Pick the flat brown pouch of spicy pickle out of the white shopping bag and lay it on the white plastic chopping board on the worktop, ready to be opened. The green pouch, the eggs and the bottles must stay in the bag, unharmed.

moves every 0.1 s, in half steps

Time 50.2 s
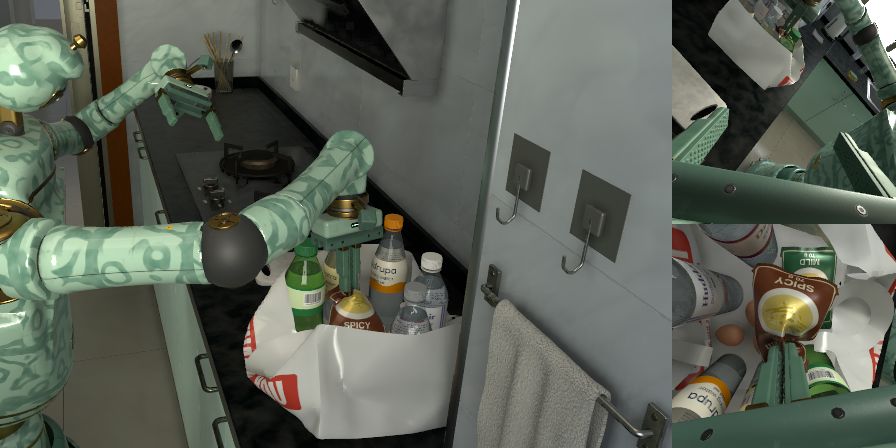C524 R513643502508599489417500445004e472601447 L434610604542545421433457440110e354629645

hold
hold
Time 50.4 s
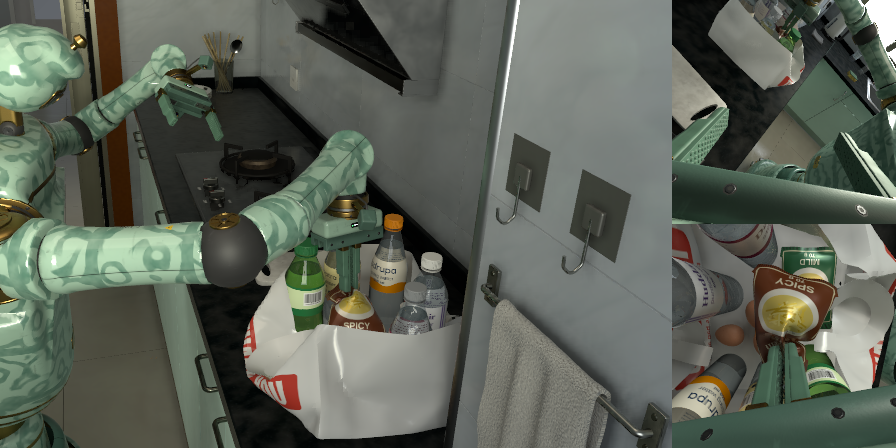C524 R513643502508599489417500445004e472601447 L434610604542545421433457440110e354629645

hold
hold
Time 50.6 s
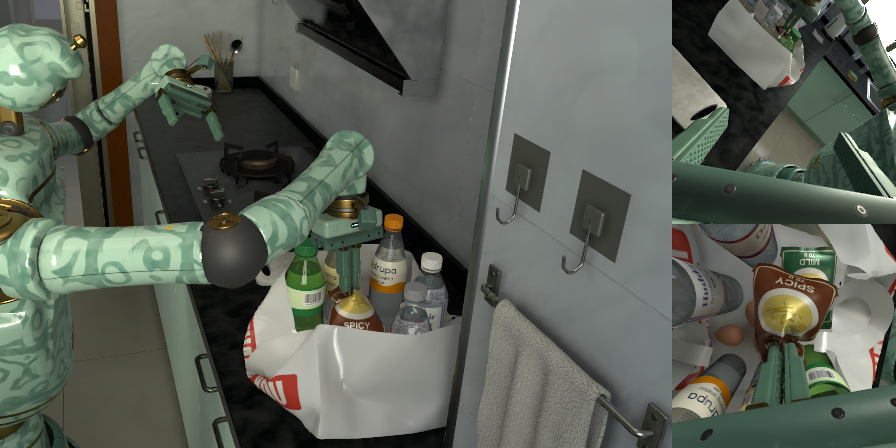C524 R513643502508599489417500445004e472601447 L434610604542545421433457440110e354629645

hold
hold
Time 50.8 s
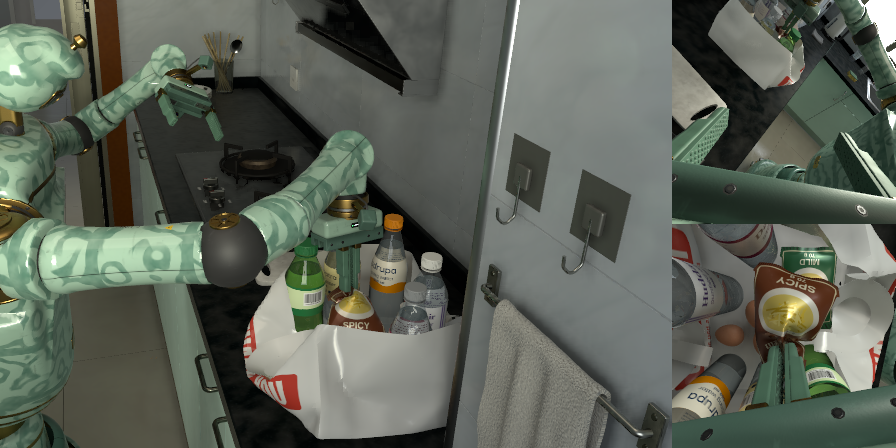C524 R513643502508599489417500445004e472601447 L434610604542545421433457440110e354629645

hold
hold
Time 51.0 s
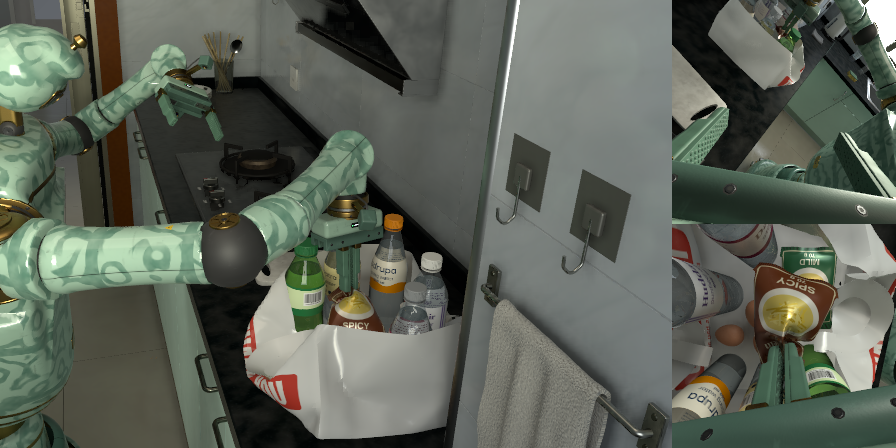C524 R513643502508599489417500445004e472601447 L434610604542545421433457440110e354629645

hold
hold
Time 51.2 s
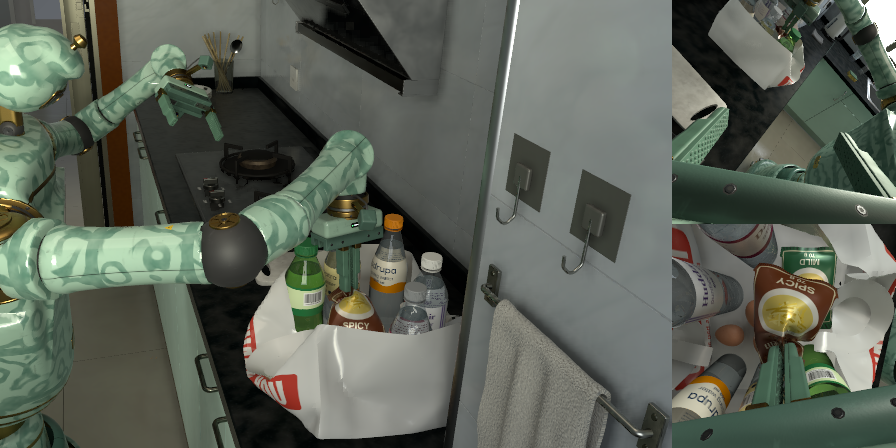C524 R513643502508599489417500445004e472601447 L434610604542545421433457440110e354629645

R498498500500500500490
hold
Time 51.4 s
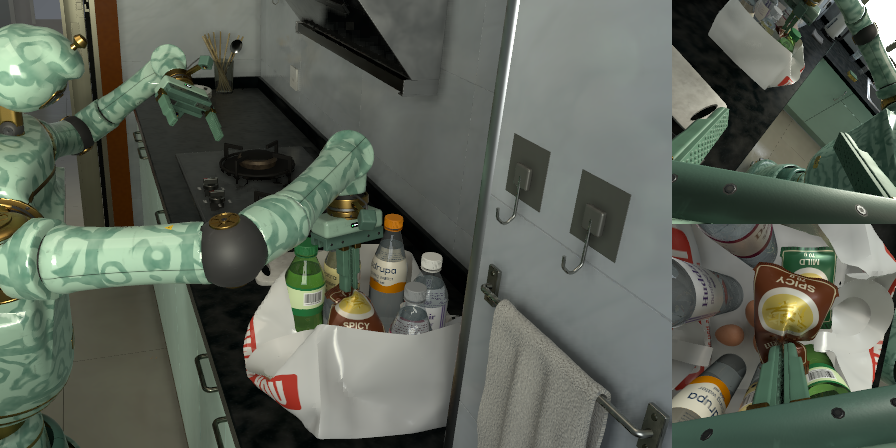C524 R513643502508599489417500445003e472601447 L434610604542545421433457440110e354629645

hold
hold
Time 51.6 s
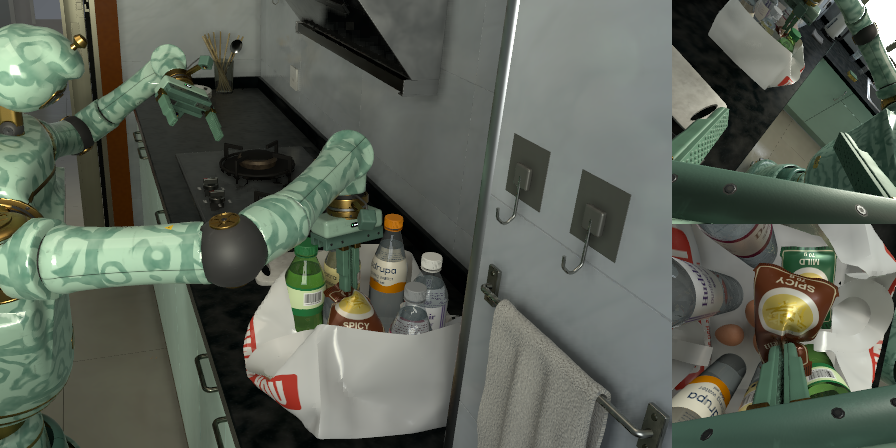C524 R513643502508599489417500445003e472601447 L434610604542545421433457440110e354629645

hold
hold
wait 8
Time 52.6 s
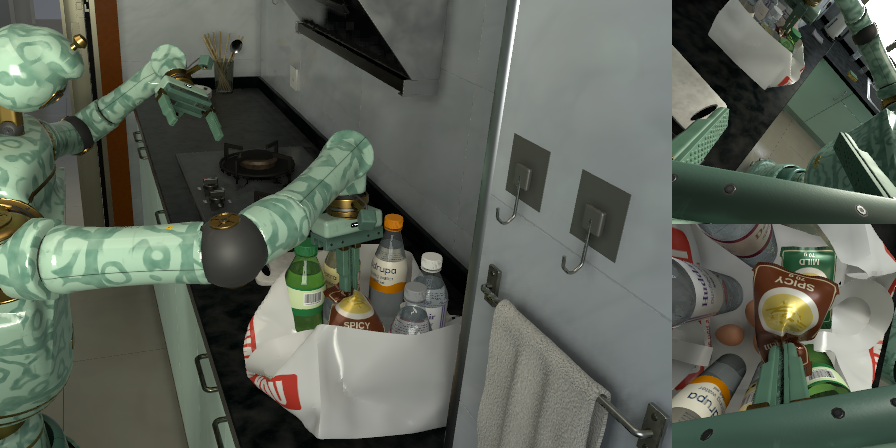C524 R513643502508599489417500445003e472601447 L434610604542545421433457440110e354629645

hold
hold
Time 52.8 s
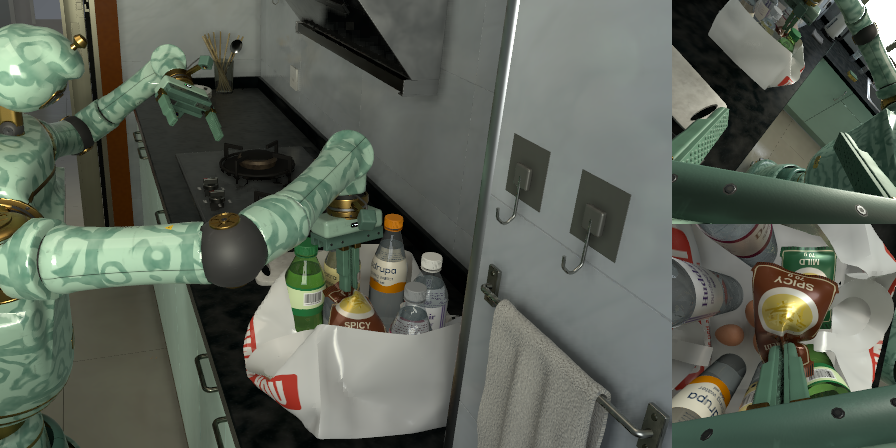C524 R513643502508599489417500445003e472601447 L434610604542545421433457440110e354629645

hold
hold
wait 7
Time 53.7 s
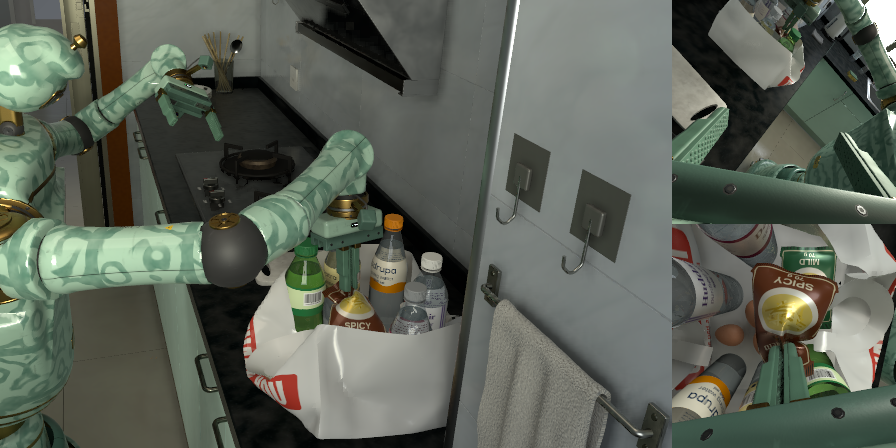C524 R513643502508599489417500445003e472601447 L434610604542545421433457440110e354629645

hold
hold
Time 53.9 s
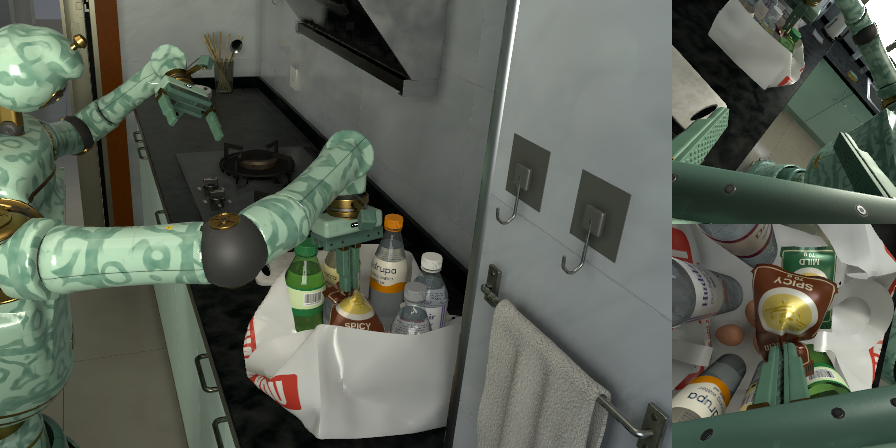C524 R513643502508599489417500445003e472601447 L434610604542545421433457440110e354629645

hold
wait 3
R500476500496498497500
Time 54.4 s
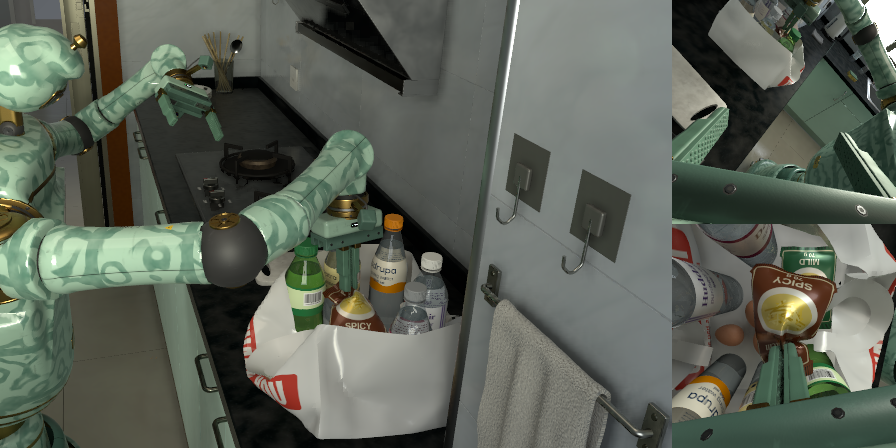C524 R513643502508599489417500445003e472601447 L434610604542545421433457440110e354629645

R500450500493496495500
R498420500489494492500
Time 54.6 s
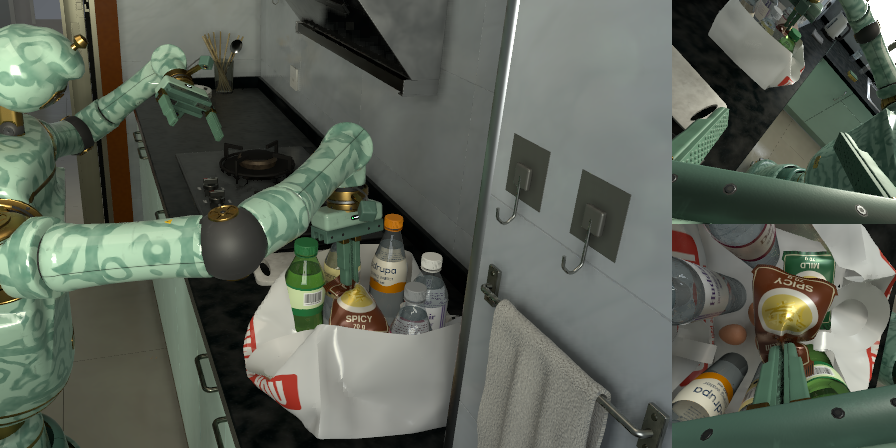C524 R514639502509599487417500444003e472597448 L434610604542545421433457440110e354629645

R498404500487492490500
R498394502488488488500
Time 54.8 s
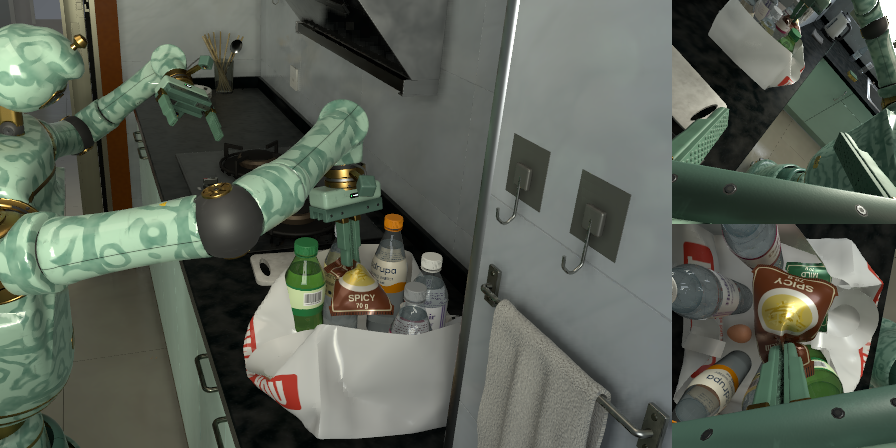C524 R513629502513598483419500441003e470590450 L434610604542545421433457440110e354629645

R495390505488486488500
R490392515490478484500
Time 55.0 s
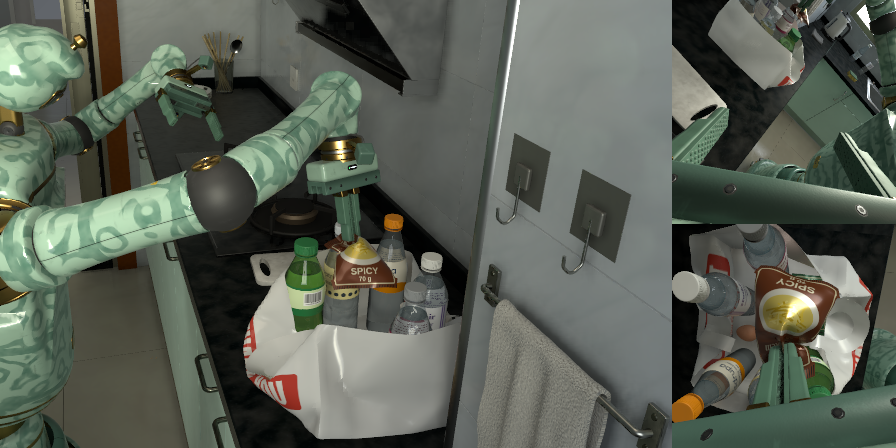C524 R513618502518596479422501437003e468582453 L434610604542545421433457440110e354629645

R487396522492472483500
R485406530495470481500
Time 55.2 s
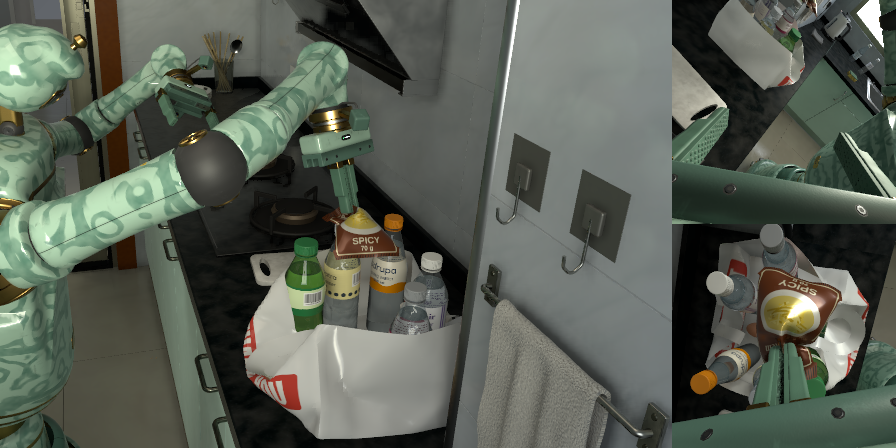C524 R512607505526594479429504429003e465575455 L434610604541545421433457440110e354630645

R482416538497468481500
R479436549500466484500
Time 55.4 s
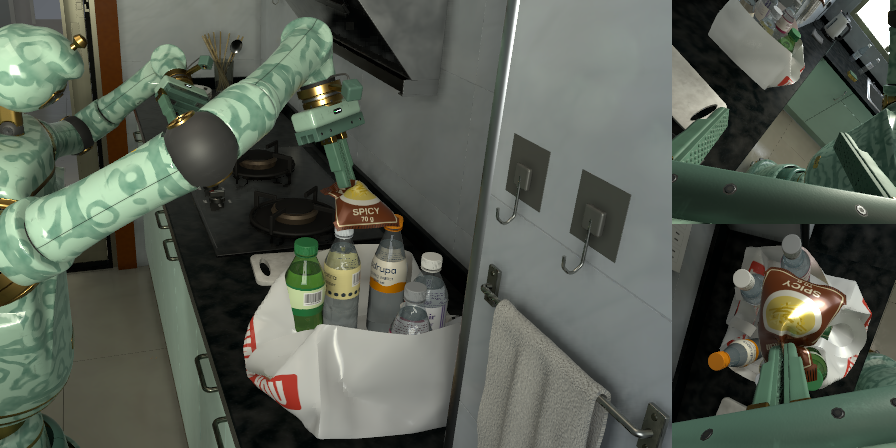C524 R510598509535592481438508422003e462570456 L434610604542545421433457440110e354629645

R477456561504466484500
R475478573508466487500
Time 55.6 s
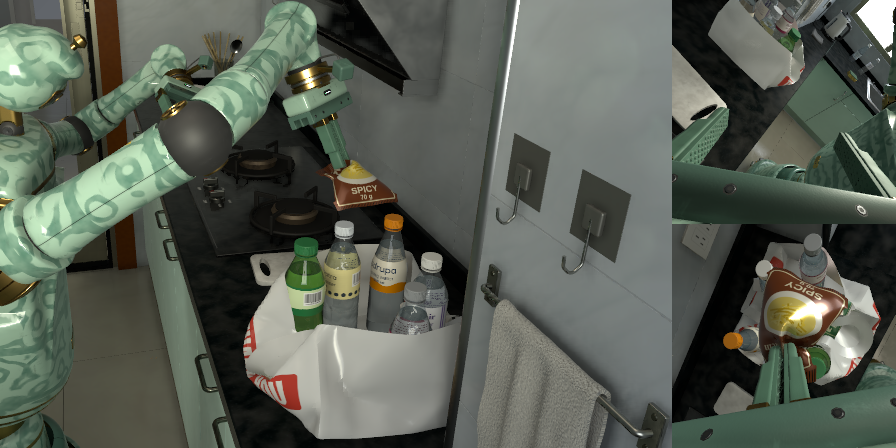C524 R507593515542590487449512415003e460568458 L434610604542545421433457440110e354629645

R474490581510466487500
R473498587510466487500
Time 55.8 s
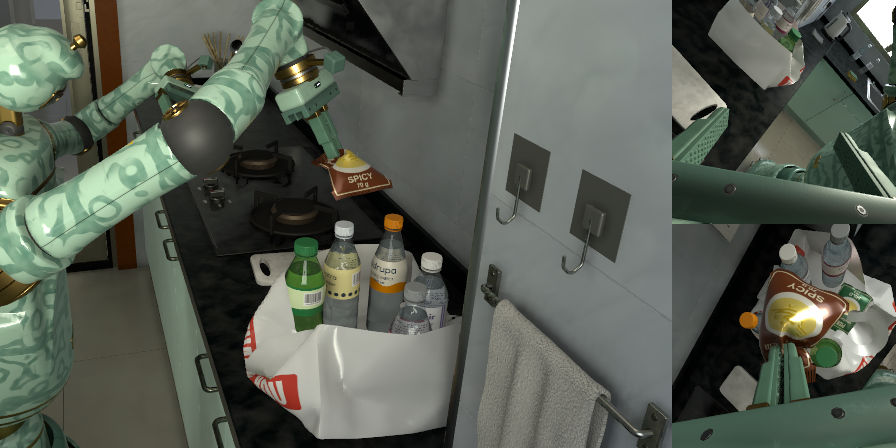C524 R505592523547588495460516410003e461569460 L434610604542545421433457440110e354629645

R473502589510466489500
R478516594509464491500
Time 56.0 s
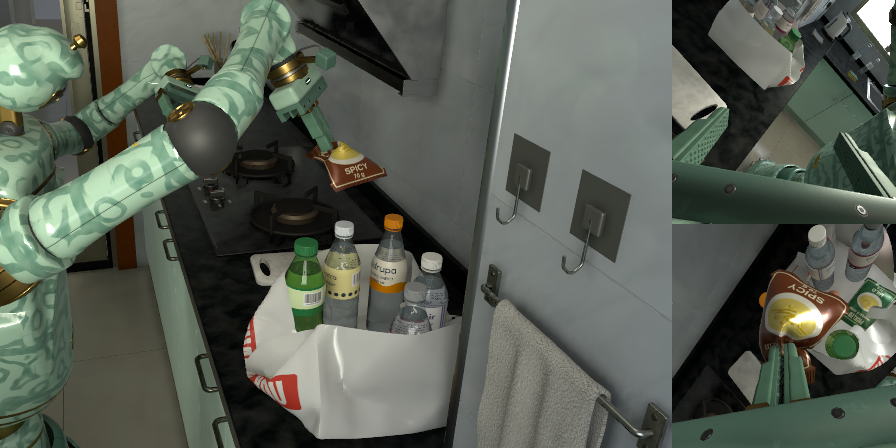C524 R502592533551586504472521406003e461570464 L434610604542545421433457440110e354629645

R486530597507466491500
R494546598507468493500
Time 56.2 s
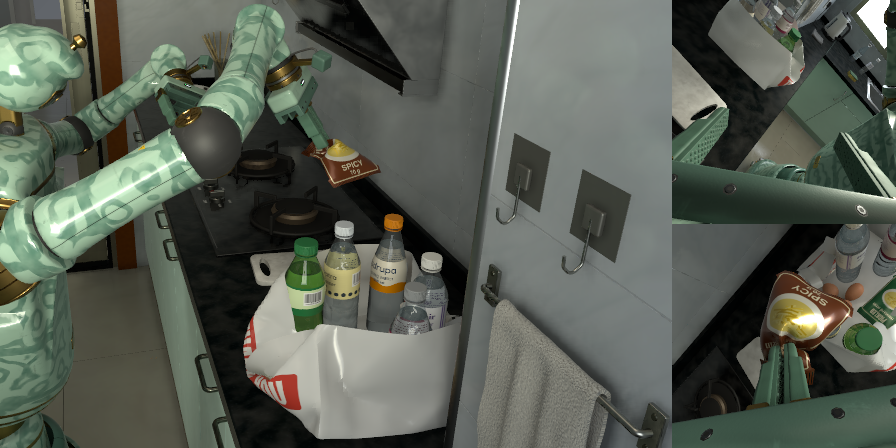C524 R500595543552585512485523404003e462573469 L434610604542545421433457440110e354629645

R502556595505470495500
R507562592505472497500
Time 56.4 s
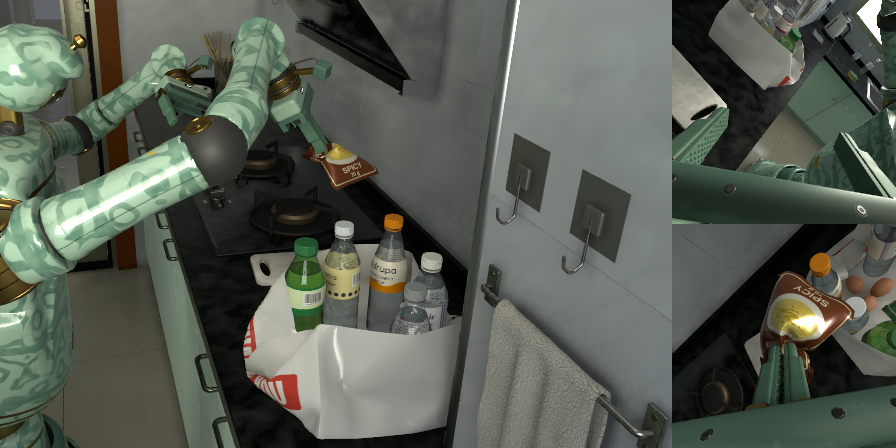C524 R500601553552583519496525403003e464578474 L434610604542545421433457440110e354629645

R507566590502472498500
R507566590502472498500
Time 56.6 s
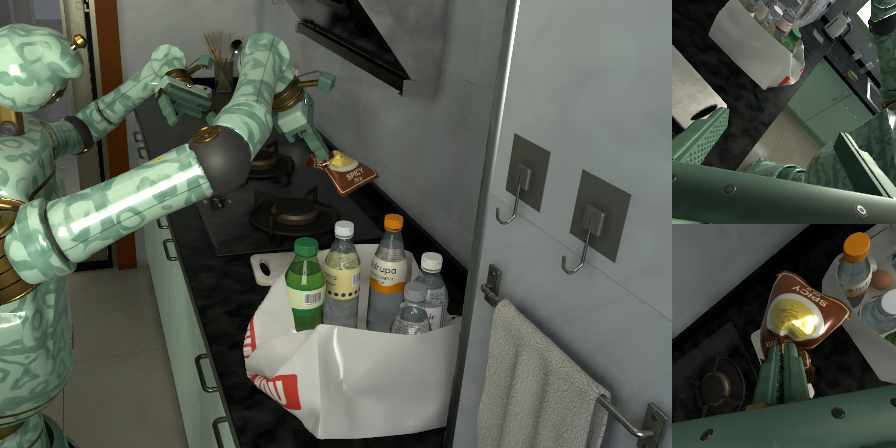C524 R501608563550583525505526403003e464583480 L434610604542545421433457440110e354629645

R507566590505474497500
R508568586505474497500
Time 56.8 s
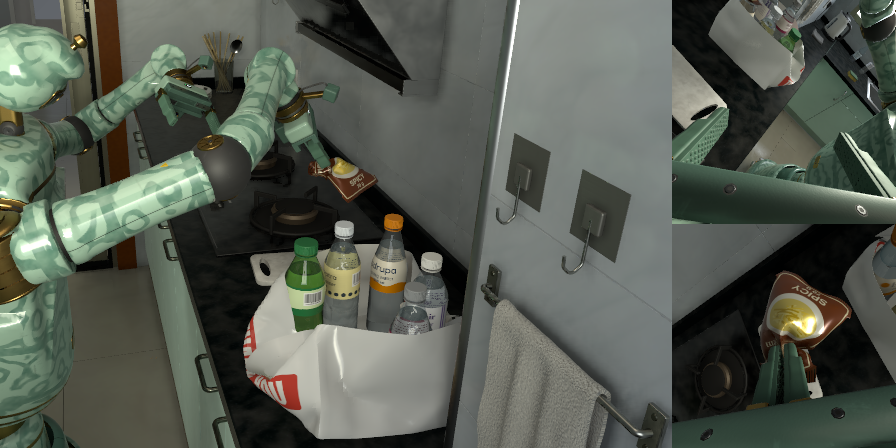C524 R502615572547583530515526405003e463589487 L434610604542545421433457440110e354629645

R508572582503476496500
R509580574502478498500
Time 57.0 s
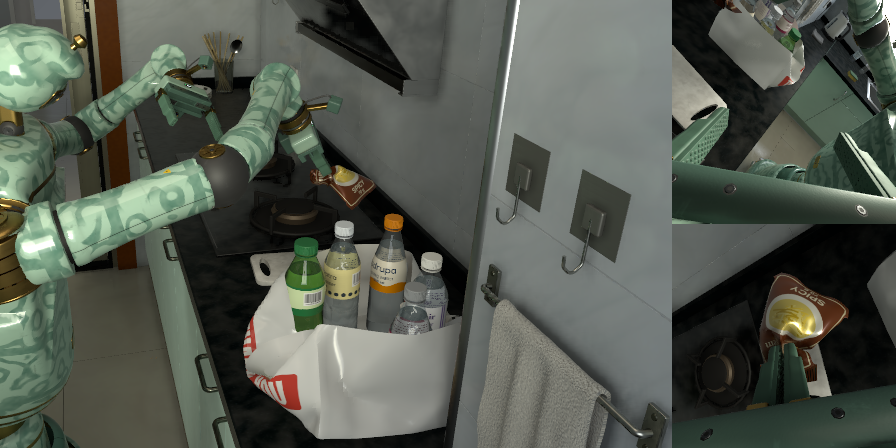C524 R503622581545582535523527407003e461594493 L434610604542545421433457440110e354629645

R509586564502482498500
R509586552502486498500
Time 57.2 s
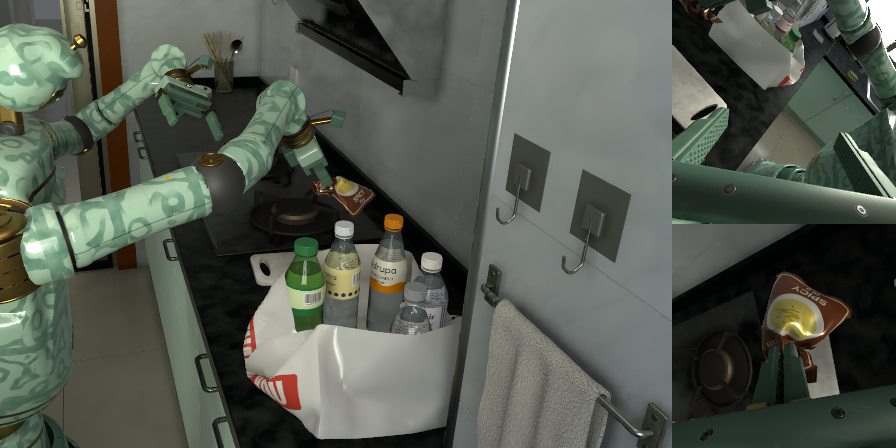C524 R504631588542582538530527409003e459600499 L434610604542545421433457440110e354629645

R508578542500490498500
R508560529500492498500
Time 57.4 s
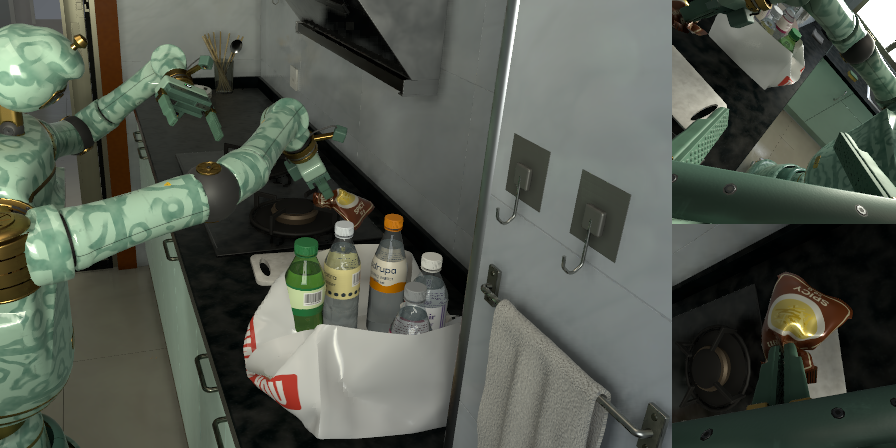C524 R504640593541582540533527410003e456605504 L434610604542545421433457440110e354629645

R505542521500494498500
R503522508
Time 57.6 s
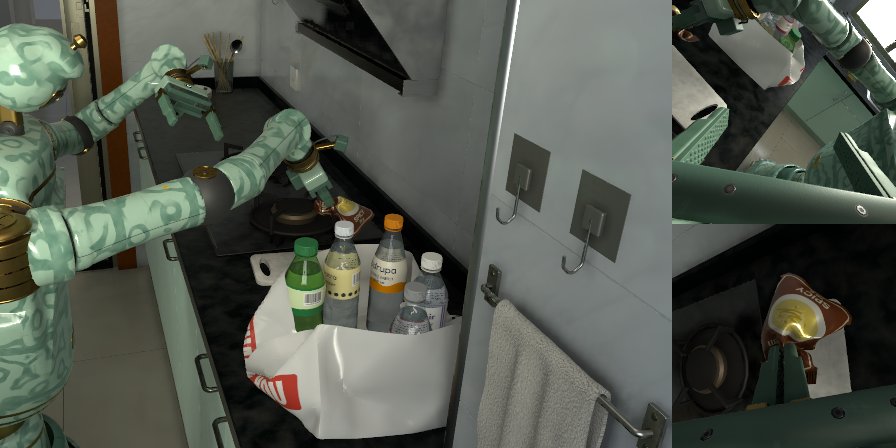C524 R505644596540582541536527411003e454608507 L434610604542545421433457440110e354629645

hold
R500500498
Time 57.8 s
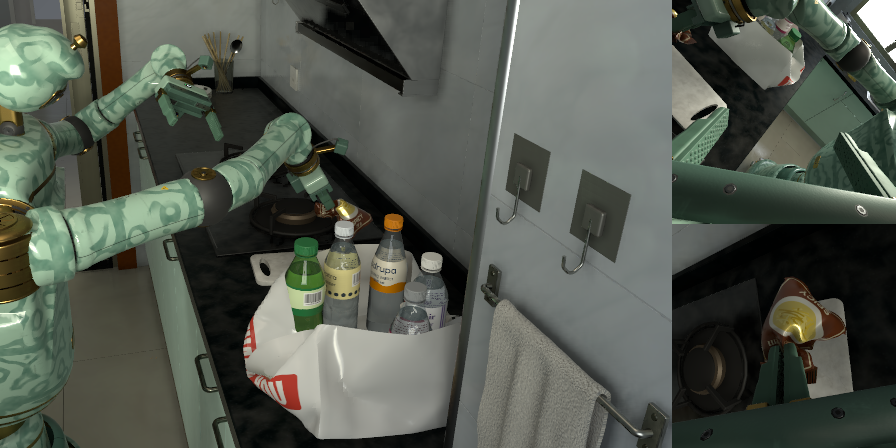C524 R505645596540582541536527411003e453608507 L434610604542545421433457440110e354629645

hold
hold
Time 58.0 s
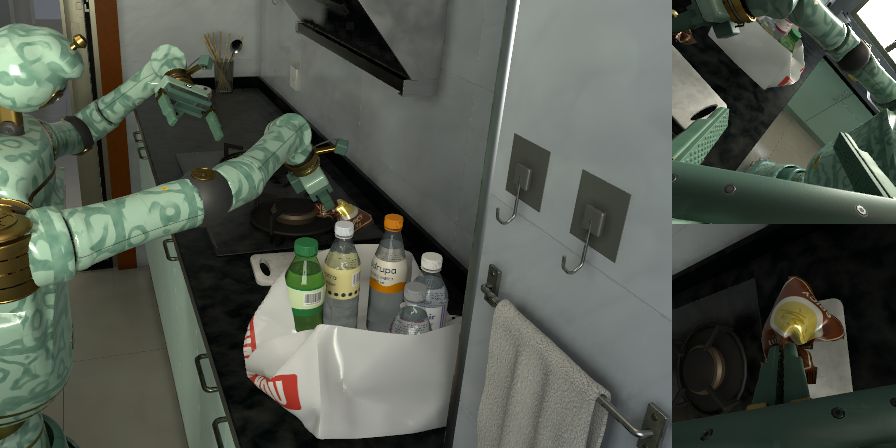C524 R505646596540582541536527411004e453608508 L434610604542545421433457440110e354629645

hold
hold
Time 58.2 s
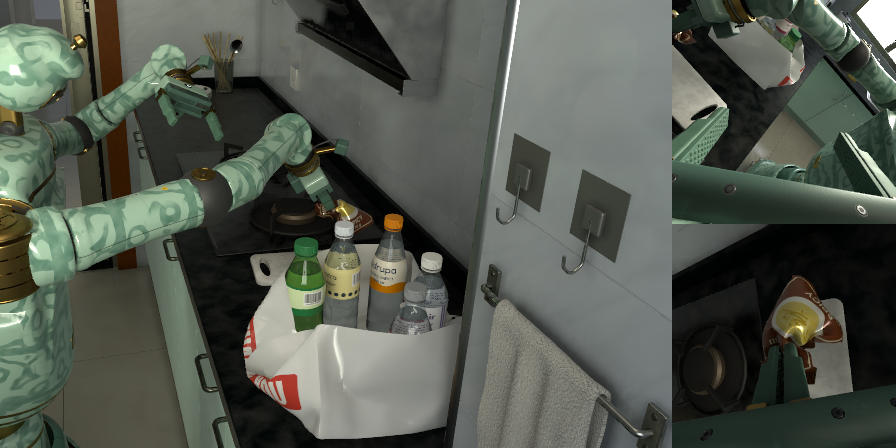C524 R505646596540582541536527411003e453608508 L434610604542545421433457440110e354629645

hold
hold
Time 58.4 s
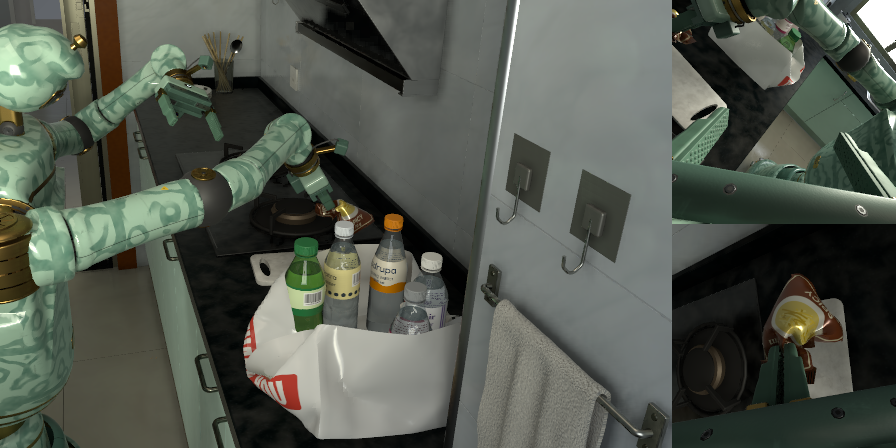C524 R505646596540582541536527411003e453608508 L434610604542545421433457440110e354629645

hold
hold
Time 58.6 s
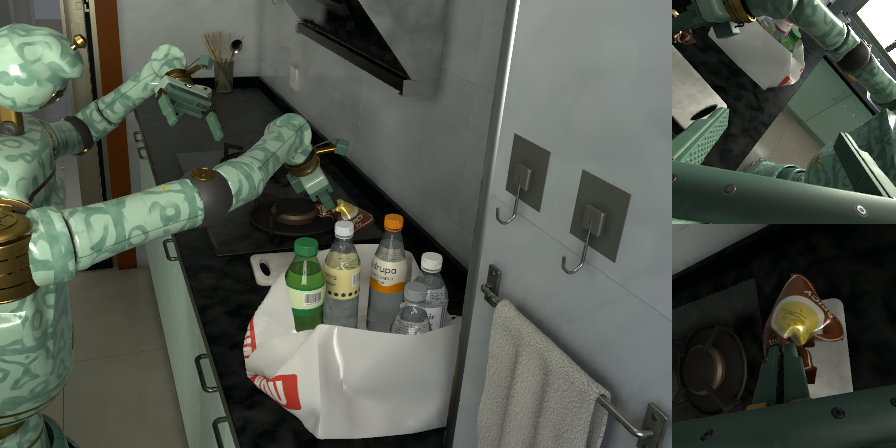C524 R505646596540582541536527411003e453608508 L434610604542545421433457440110e354629645

hold
hold
hold
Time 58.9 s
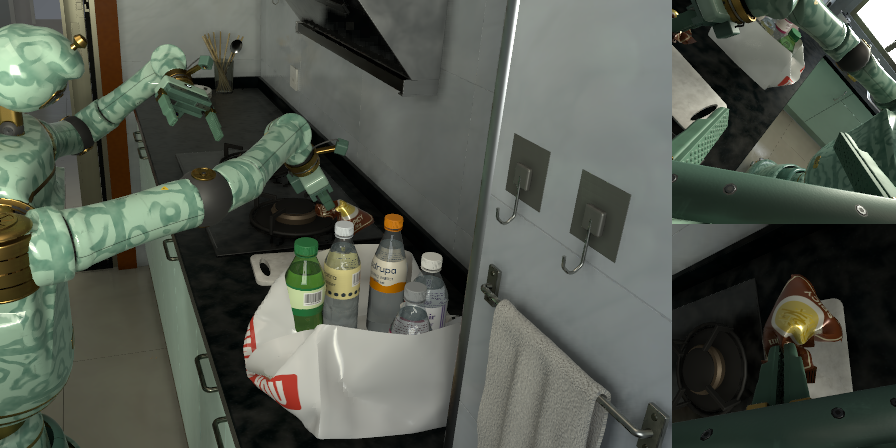C524 R505646596540582541536527411003e453608508 L434610604542545421433457440110e354629645

R498502500
R492520501
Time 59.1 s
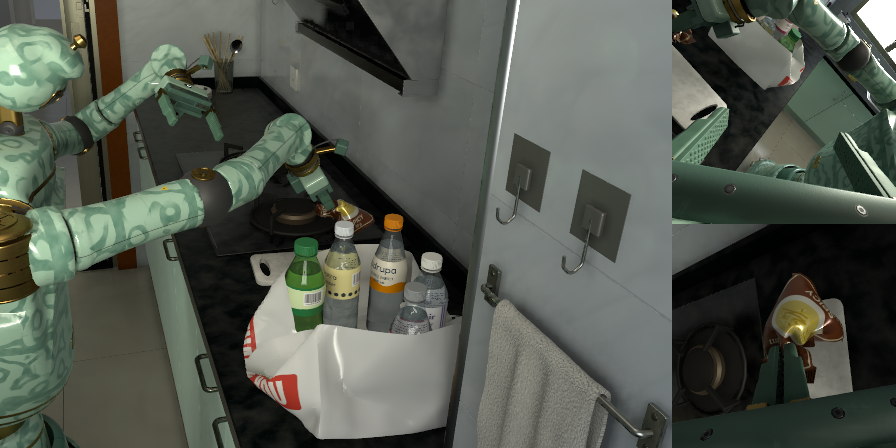C524 R505646596540582541536527411003e453608508 L434610604542545421433457440110e354629645

R482542501498502500500
R468560499492500501500
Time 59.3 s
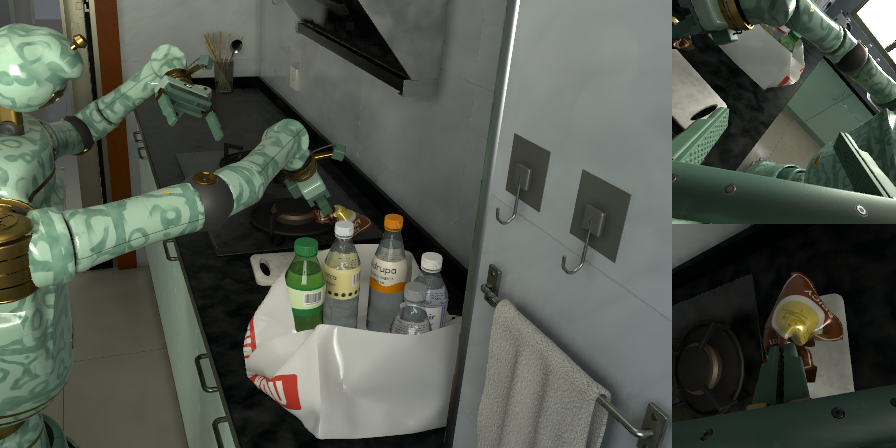C524 R504650596541582541535527410003e454611507 L434610604542545421433457440110e354629645

R456566496487498504500
R449566492482498510500
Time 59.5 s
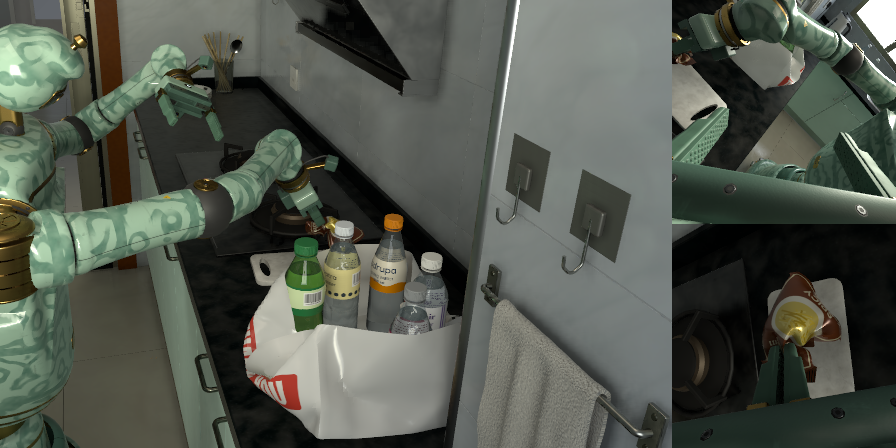C524 R499657596540584537536523410003e454614507 L434610604542545421433457440110e354629645

R449562490482498512500
R451558491482496512500
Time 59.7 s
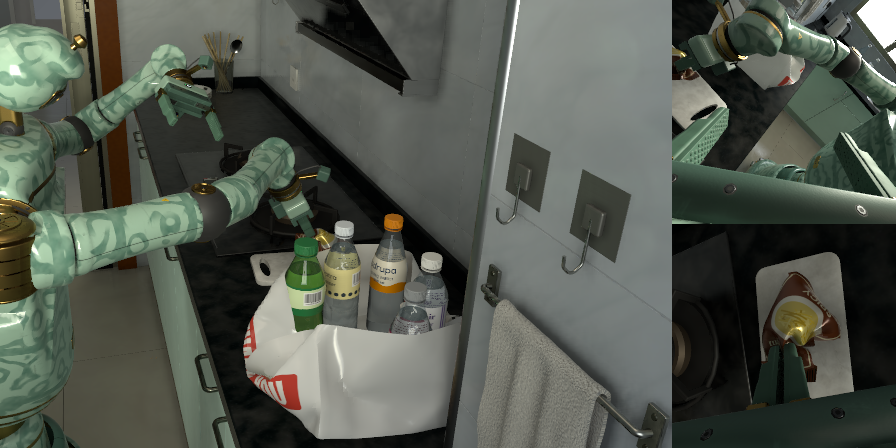C524 R494664595536588532535519408003e452616509 L434610604542545421433457440110e354629645

R457554490484496510500
R467544491487498508500
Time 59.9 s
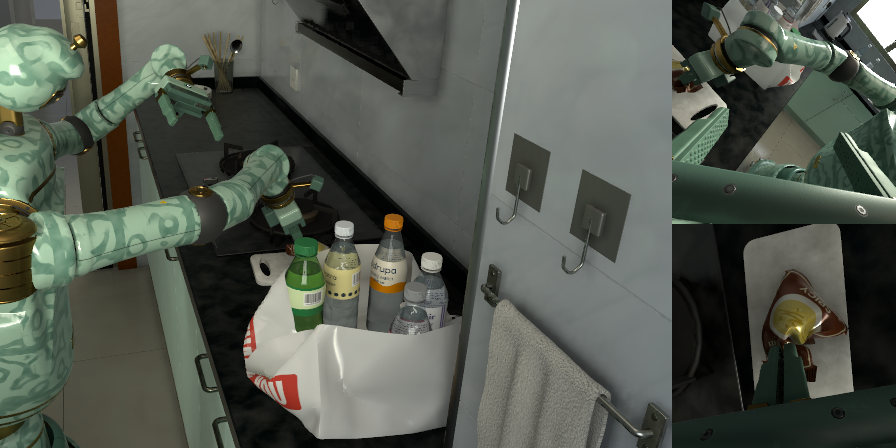C524 R489670594532591527536515408003e450618510 L434610604542545421433457440110e354629645

R477534493491500505500
R483530493494500501500
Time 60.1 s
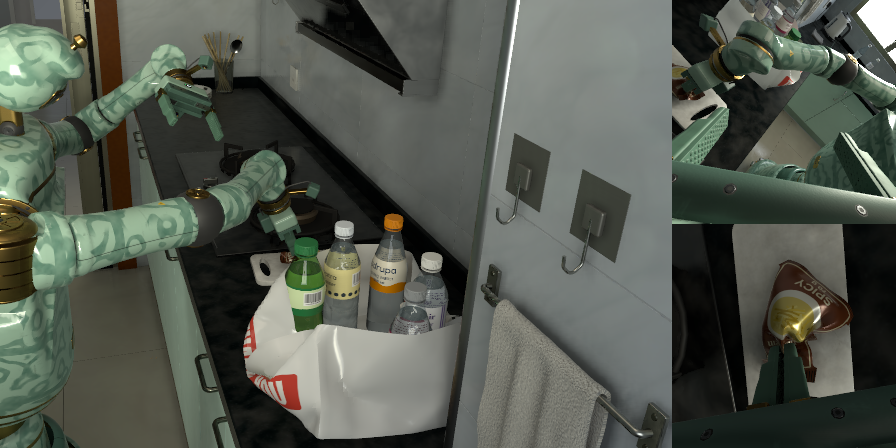C524 R487674593530592524536512407003e449619511 L434610604542545421433457440110e354629645

R488526496496498499500
R492516499
